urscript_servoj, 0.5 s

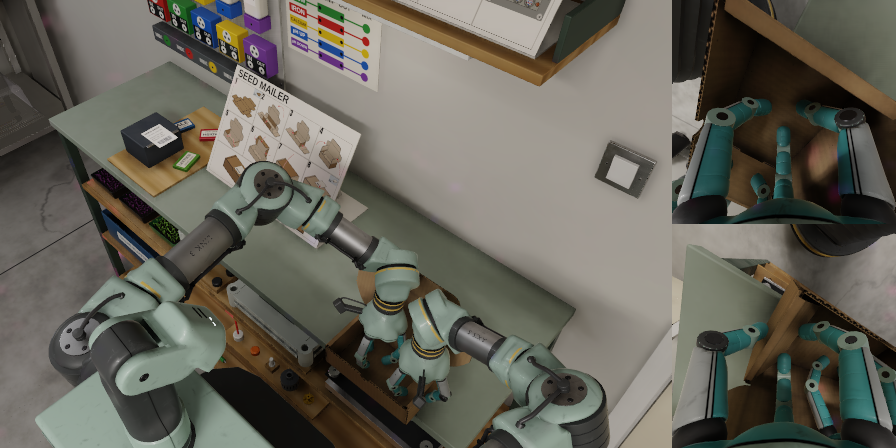R joints 98 21 -115 102 -109 77 147, 470 -66 43, 0 3 -100, -1 100 3, 39, tips 0 -29 146, 23 14 144, -24 14 145. L joints 98 11 -123 85 -89 76 102, 478 48 20, -19 0 -98, 49 86 -9, 33, tips 0 24 146, 22 -12 146, -21 -13 146. Torso joints 331. Base. Camera -66 -347 1106, 51 47 -72, 68 -73 0
servoj([1.7050, 0.3584, -2.0079, 1.7823, -1.8970, 1.3395, 2.5636]) # right
rq_move(184) # right
set_thumb([0.000, -0.029, 0.146]) # right
set_index([0.023, 0.014, 0.144]) # right
set_middle([-0.024, 0.014, 0.145]) # right
servoj([1.7042, 0.1979, -2.1407, 1.4834, -1.5476, 1.3290, 1.7735]) # left
rq_move(196) # left
set_thumb([0.000, 0.024, 0.146]) # left
set_index([0.022, -0.012, 0.146]) # left
set_middle([-0.021, -0.013, 0.146]) # left
set_torso([0.331])
set_base([0.000, 0.000, 0.0000])

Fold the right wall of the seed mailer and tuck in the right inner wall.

servoj([1.6868, 0.3244, -2.0415, 1.7538, -1.9079, 1.3256, 2.5800]) # right
rq_move(165) # right
set_index([0.030, 0.018, 0.146]) # right
set_middle([-0.031, 0.018, 0.147]) # right
servoj([1.6842, 0.1960, -2.1442, 1.4682, -1.5423, 1.3266, 1.7552]) # left
rq_move(184) # left
set_thumb([0.000, 0.029, 0.148]) # left
set_index([0.022, -0.012, 0.147]) # left
set_middle([-0.024, -0.018, 0.148]) # left
set_torso([0.332])
